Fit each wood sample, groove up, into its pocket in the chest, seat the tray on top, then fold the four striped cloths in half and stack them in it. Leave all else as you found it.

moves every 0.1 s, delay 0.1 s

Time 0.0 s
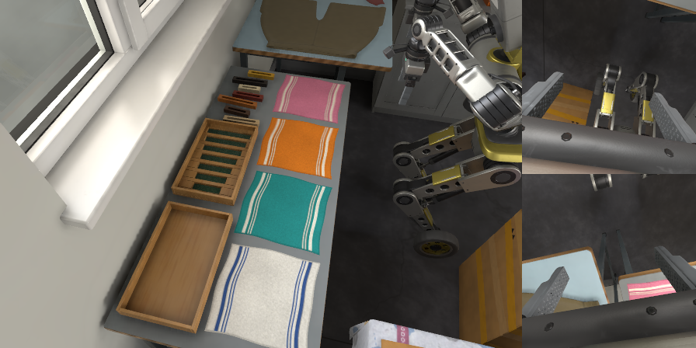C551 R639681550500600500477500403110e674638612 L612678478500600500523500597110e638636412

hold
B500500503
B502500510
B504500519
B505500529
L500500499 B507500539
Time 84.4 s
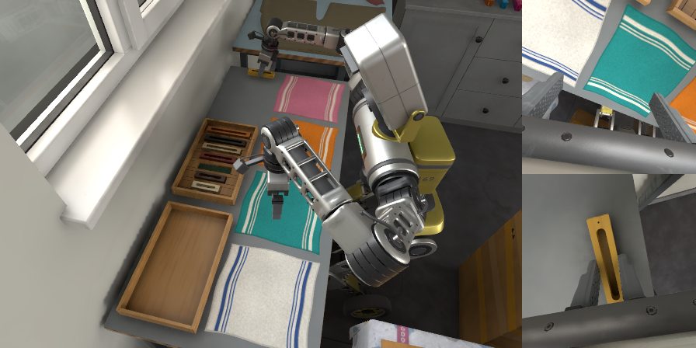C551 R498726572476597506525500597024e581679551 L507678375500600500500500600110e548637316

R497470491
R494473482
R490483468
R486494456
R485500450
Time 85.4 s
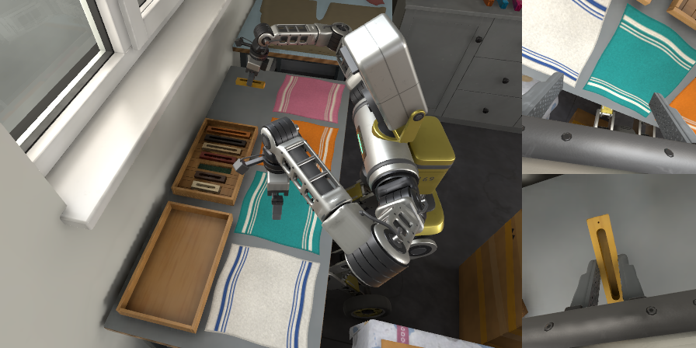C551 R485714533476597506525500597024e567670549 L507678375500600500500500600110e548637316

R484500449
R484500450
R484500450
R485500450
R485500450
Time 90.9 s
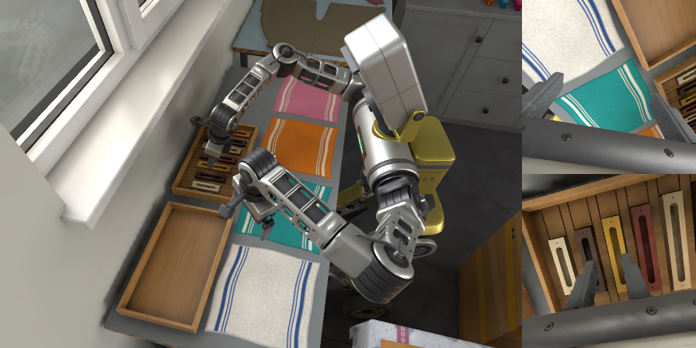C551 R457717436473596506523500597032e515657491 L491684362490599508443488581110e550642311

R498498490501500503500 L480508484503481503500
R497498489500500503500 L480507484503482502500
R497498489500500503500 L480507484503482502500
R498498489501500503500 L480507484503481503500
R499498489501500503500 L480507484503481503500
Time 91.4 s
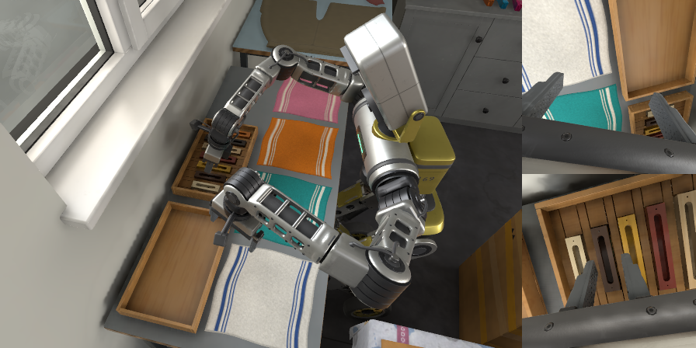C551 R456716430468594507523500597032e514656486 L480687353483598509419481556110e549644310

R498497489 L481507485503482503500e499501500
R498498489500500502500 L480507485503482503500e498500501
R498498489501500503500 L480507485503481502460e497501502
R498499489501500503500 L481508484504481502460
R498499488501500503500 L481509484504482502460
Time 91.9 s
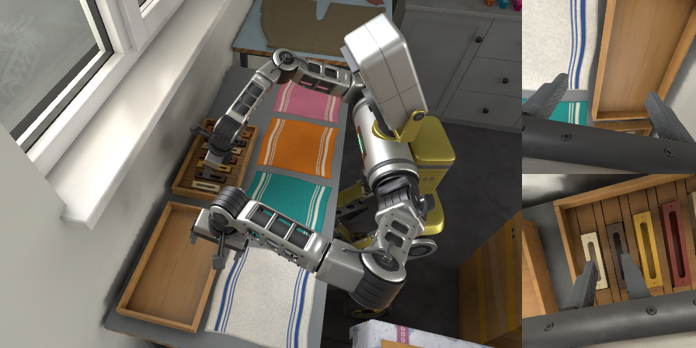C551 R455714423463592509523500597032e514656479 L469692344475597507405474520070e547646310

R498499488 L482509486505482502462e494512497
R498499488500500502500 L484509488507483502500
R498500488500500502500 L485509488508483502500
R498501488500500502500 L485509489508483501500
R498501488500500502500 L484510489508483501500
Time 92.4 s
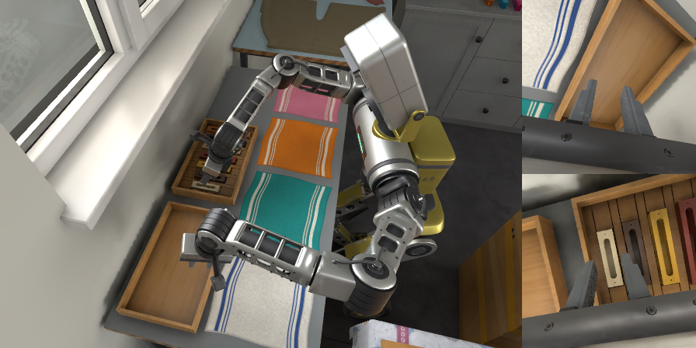C551 R454714417459591509523500597032e514656473 L460697337470595510405472486032e545651309

R497501488501500502500 L484511488508483501500
R498501487501500502500 L485510488508483501500
R498501487500500502500 L485510488508482501500
R498501488500500502500 L484510489508482501500
R498501488 L484510489508483502500
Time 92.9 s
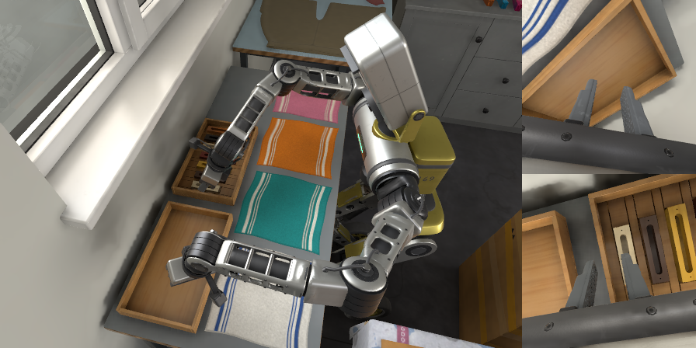C551 R453715411456589510523500597032e514657468 L452702331465593514414474455032e542654309

R498501488501500502500 L484510488508483502500
R498500487 L485509488508483501500
R498500487500500502500 L485509488508483501500
R498501488500500502500 L484510488508483501500
R498501488500499502500 L484510487508483501500e493505505
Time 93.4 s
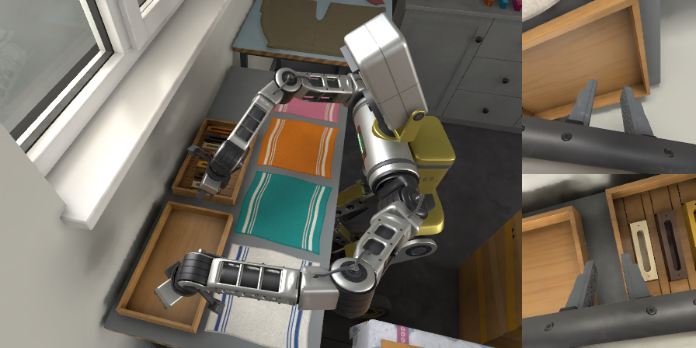C551 R452715404453588511523500597032e515659459 L443708324458589515436483425032e538659311

R497501488501500502500 L484510488507483501500e493504506
R498501487501500502500 L485510488507483502500e492504505
R498501487500500502500 L485510487508483502500
R498500488500500502500 L485510487508483501500
R498500489500500502500 L485510489508484501500
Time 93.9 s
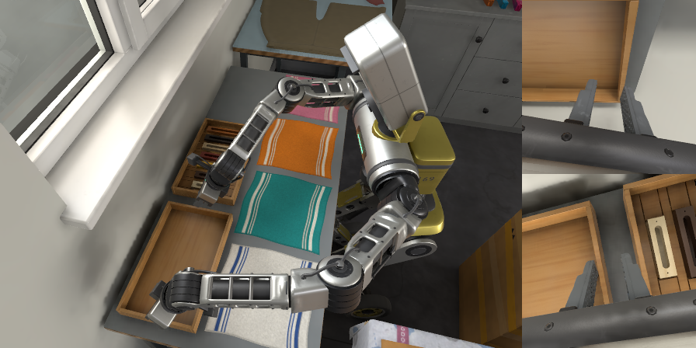C551 R451715398451586511523500597032e516661453 L436712318452586514460493408032e535661313

R498501491 L488508491506487501500
R499501494500500501500 L492505493504491501500
R500500497
L499500499500498500500
L500500500
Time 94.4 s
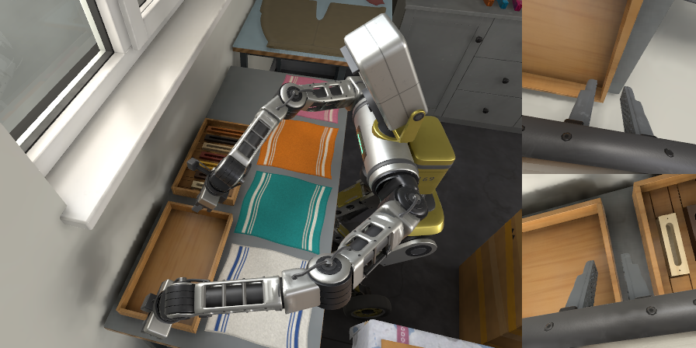C551 R450715394449585511523501597032e518663448 L431715314448585512477500403032e531664316

L500500500500500500500
hold
L500501500
R500503500 L500503500
R499506500 L500506500
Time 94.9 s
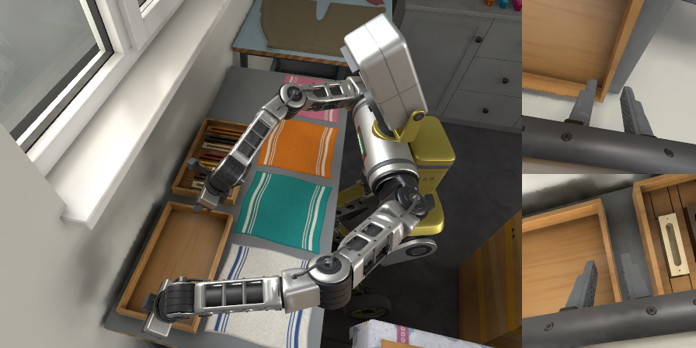C551 R450716394449585511523501597032e518663448 L431716314448585512477500403032e531664316

R499510500501500500500 L500509500
R500512500 L500512500
R500513499 L500513499
R499513500500500501500 L500513499
R499513500 L500513499
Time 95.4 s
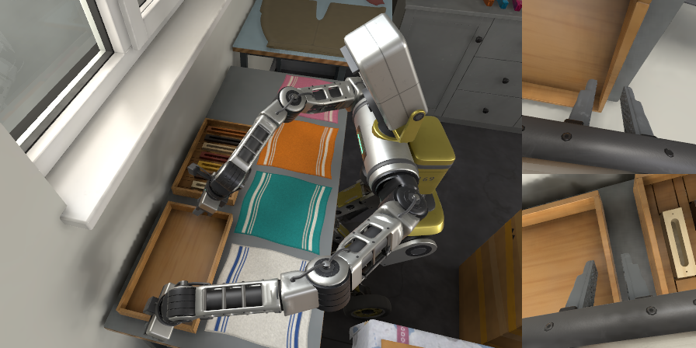C551 R450721394449585512523500597032e517666447 L431721314448585512477500403032e531666315

R500512500 L500513500
R500510500 L500511500
R500507500 L500507500
R500504500 L500503500
hold
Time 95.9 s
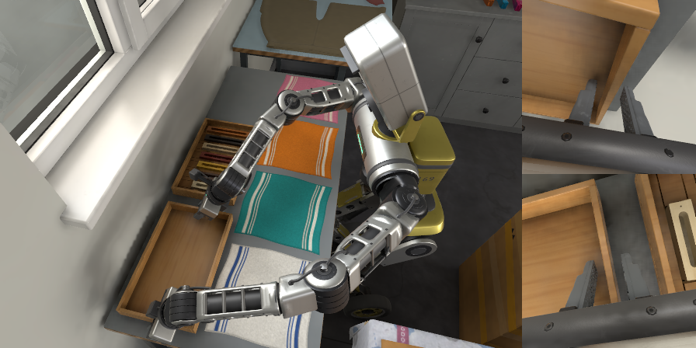C551 R450727394448585512523500597032e517668447 L431727314448585512477500403032e531669315

R500500500
hold
R500499500500500500468 L500500500500500500468
hold
hold
hold
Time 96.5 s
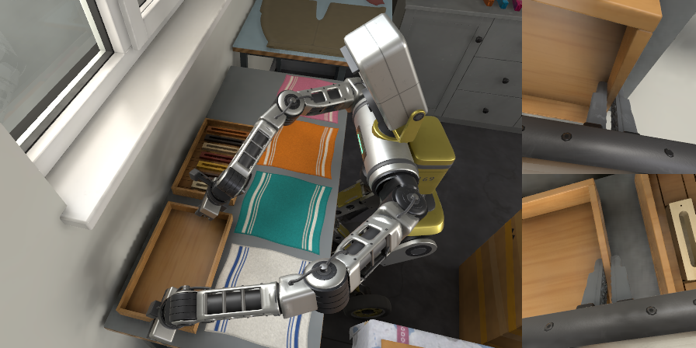C551 R450727394448585512523500597008e517668447 L431727314448585512477500403008e531669315

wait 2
R500498500 L500498500
R500495500 L500495500
R500489500 L500490500
R500484500 L500484500
R500481500 L500481500
R500479500 L500479500
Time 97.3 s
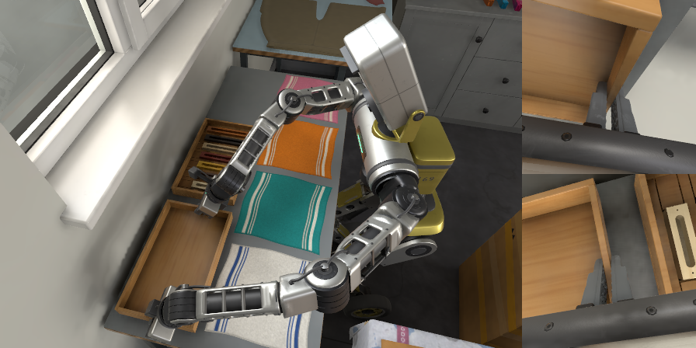C551 R450722394448585512523500597008e517666447 L431722314449585512477500403008e531667315

R500478501 L500478501
R501480504 L501479504
R503483513 L503483513
R505488523 L505488523
R507493530 L506493530
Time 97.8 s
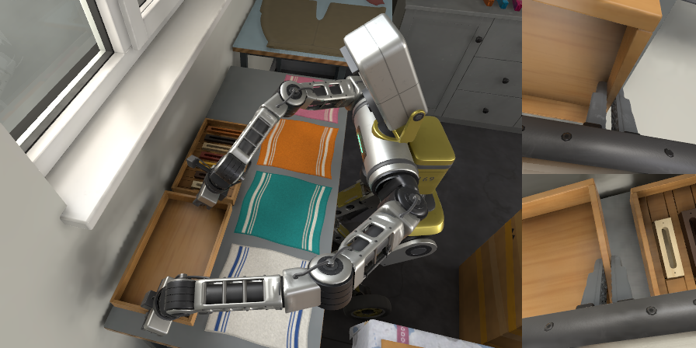C551 R451712398448585512523500597008e516659454 L432713318448585512477500403008e533661315

R507497534 L507498533
R507499535 L508499534
R508499535 L508499535
R508499535 L508499535
R508499535e504489533 L508500535e499498501
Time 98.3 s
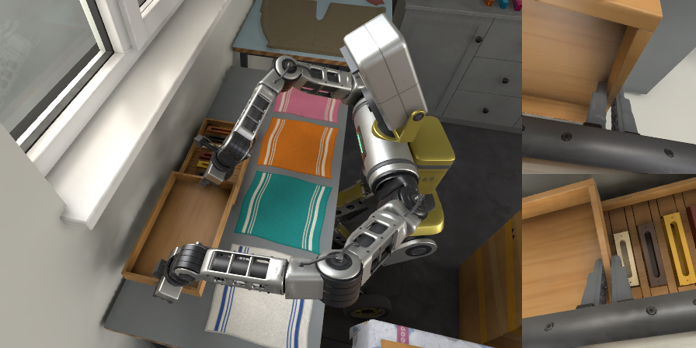C551 R454712416448585512523500597008e515653475 L436712336448585512478500403008e534656315

R507499535 L508499535e498502501
R508499535 L508499535e496499504
R508498535 L507499535e496493508
R508499535 L507499535
R507499534 L508499534
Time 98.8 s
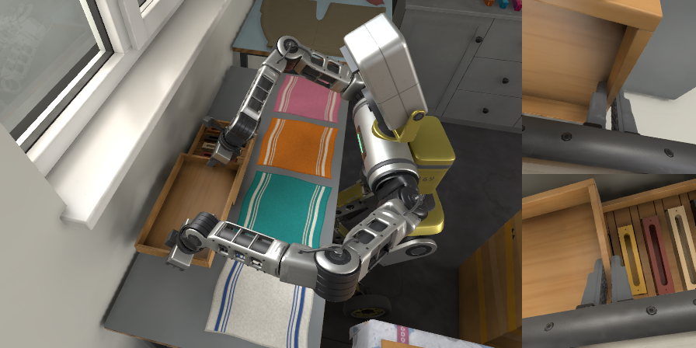C551 R457712433448585512523500597008e517649489 L439712353449585512477500403008e533655317

R507499535 L508499534
R508498535 L508499535
R508498535 L508499535
R507499535 L507499535
R507499535e516500528 L507499535
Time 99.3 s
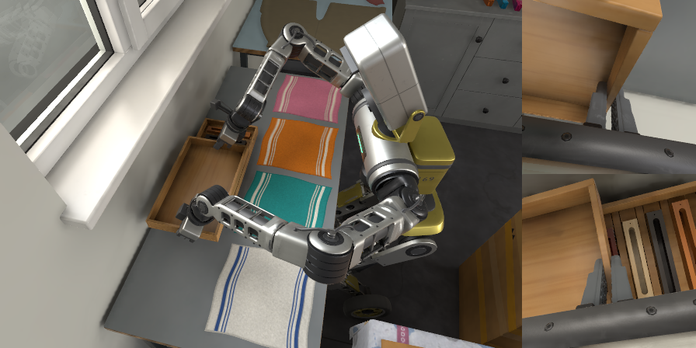C551 R461711451448585512522500597008e523649507 L443712371449585512478500403008e529651324

R508499535e518500527 L508499535
R508499534e519502527 L508499534e493491520
R507499534e519504527 L508499534e493491521
R507499535e520505526 L507499535e492493522
R508499535 L508499535e493494522
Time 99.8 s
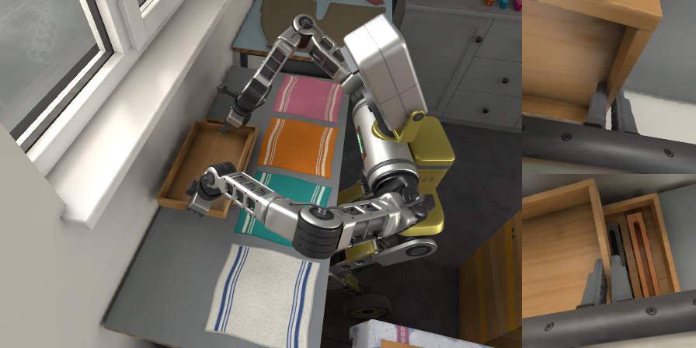C551 R465711470448585512522500598008e533650522 L446712390449585512478500403008e525647334

R508499535 L508500534e493495523
R507500533 L507501532
R506503529 L506503529
R504507518 L504507517
R502508507 L502509506
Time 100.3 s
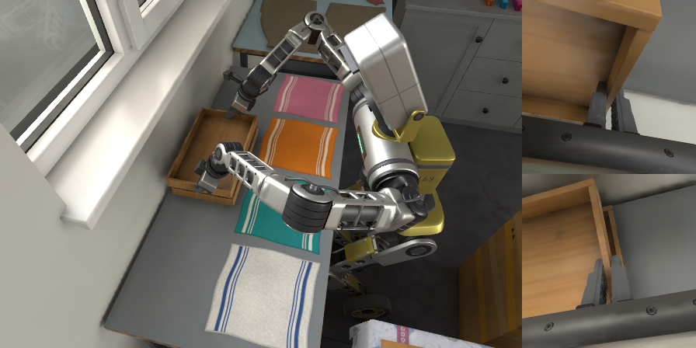C551 R468712488448585512522500597008e544655535 L450713408449585512478500403008e520645346

R501507500 L501508500
R500504500 L500505500
R500501500 L500501500
hold
hold
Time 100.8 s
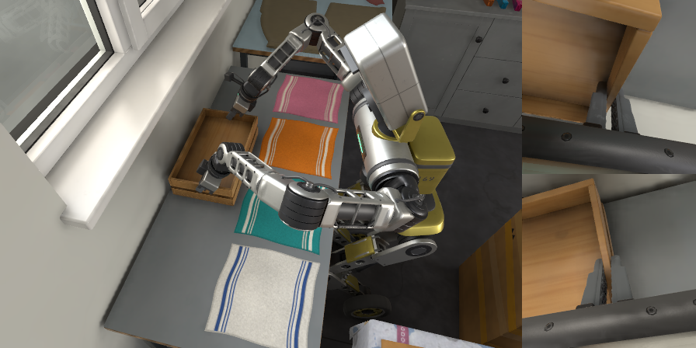C551 R468716490448585512522500597008e544656536 L450716409449585512478500403008e519647348

L500498500499501501500
hold
R501499500 L500499500
R501500500
L501500500
R501501501 L501501500499501501500
R501502501
R501502500 L500501500
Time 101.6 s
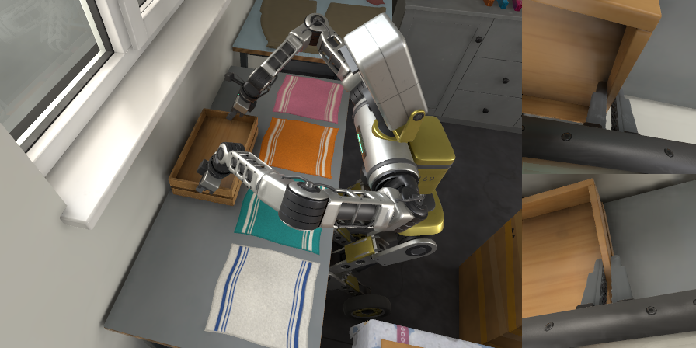C551 R469716490448584512523500597008e545657536 L450716410449585512477500403008e519647348

R501502500 L500502500
R501502500 L500502500
R501503500 L500503500
R501503500500500499500 L500503500
R500503500 L500503499
